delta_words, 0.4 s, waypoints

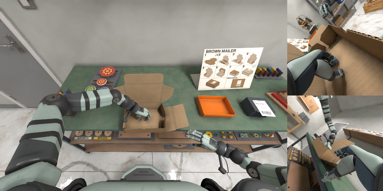R 252 617 178, -64 68 35, -58 -73 35, 77, tips 12 -5 105, 18 85 106, 4 84 105, -10 85 102. L -5 659 321, -1 100 -1, -100 -1 -1, 22, tips 14 -25 103, 18 -57 104, 4 -61 104, -11 -64 103. Base. Head 0 52. Camera 1472, 0 79 62, 100 0 0

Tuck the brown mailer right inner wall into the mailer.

R right 4 down 55 away 7 tipaway 5 cw 3 tipleft 8 close 1t500500500i500500500m500500500r500500500 L left 7 down 16 near 1 tipleft 2 open 12t499508502i500495502m500497501 B500500500 E500499
